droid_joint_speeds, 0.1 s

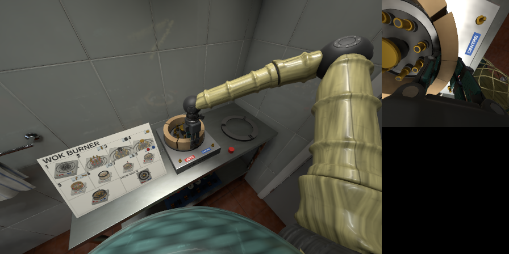R joints 119 36 54 122 -76 -65 144, 601 -99 124, -4 -1 -100, -94 -34 4, 31. Torso joints 676. Base. Camera 132 -14 679, 71 -11 -69, -16 -99 0

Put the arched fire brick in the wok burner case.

[-0.01, 0.00, -0.02, 0.00, -0.02, 0.02, 0.01, 0.81, 0.000, 0.000, 0.000, 0.00]
